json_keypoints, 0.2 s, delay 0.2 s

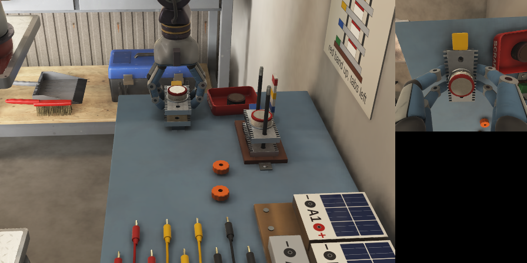R 665 -67 887, 1 0 -100, 100 -1 1, 51, tips 18 -33 146, 18 34 146, -18 34 146, -18 -33 146. Camera 630 -1082 1455, 7 84 -54, 100 -7 1
{"arm": {"points": [663.9, -67.0, 1006.9, 629.6, -67.0, 886.6, 700.2, -67.9, 887.2], "thumb": [18.5, -32.9, 146.3], "index": [18.4, 33.6, 146.3], "middle": [-18.4, 33.7, 146.0], "ring": [-18.4, -32.9, 146.3]}}

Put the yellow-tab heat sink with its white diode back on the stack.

{"arm": {"points": [664.9, -67.4, 1030.2, 638.5, -67.5, 909.9, 693.2, -68.2, 910.4], "thumb": [18.5, -3.9, 135.7], "index": [18.4, -7.4, 129.6], "middle": [-18.4, -7.6, 129.4], "ring": [-18.4, 7.3, 129.5]}}
